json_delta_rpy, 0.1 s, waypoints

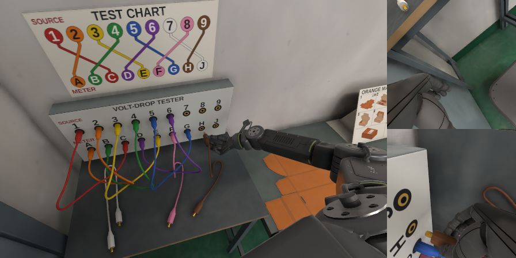R 543 -306 977, 70 71 6, -1 9 -100, 13, tips 12 26 104, 20 52 105, 5 53 105, -9 36 47, -18 35 43. L 124 222 793, -34 7 -94, -94 4 34, 81, tips 13 10 103, 18 -89 104, 3 -90 105, -11 -90 102, -24 -88 86. Base. Head -26 47. Camera 123 -36 1574, 61 -30 -73, -43 -90 0

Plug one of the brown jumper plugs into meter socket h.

{"right": {"position": {"x": 3.3, "y": 0.6, "z": -1.5}, "rotation": {"roll": -0.2, "pitch": 0.0, "yaw": -0.2}, "grip": 0.01, "thumb": {"thumb_x": 2.6, "thumb_y": 17.6, "thumb_z": -6.0}, "index": {"index_x": -1.0, "index_y": -8.0, "index_z": -3.0}, "middle": {"middle_x": -1.0, "middle_y": -10.0, "middle_z": -5.0}, "ring": {"ring_x": -0.5, "ring_y": -0.5, "ring_z": -0.4}, "little": {"little_x": 0.6, "little_y": -0.9, "little_z": 0.8}}, "left": {"position": {"x": 0.0, "y": 0.1, "z": -0.1}, "rotation": {"roll": -0.1, "pitch": 0.0, "yaw": 0.0}, "thumb": {"thumb_x": 0.1, "thumb_y": 0.0, "thumb_z": 0.0}}, "base": {"forward": 0.3, "left": -0.1, "turn_left": 0.0}, "head": {"pan": 0.4, "tilt": -0.3}}
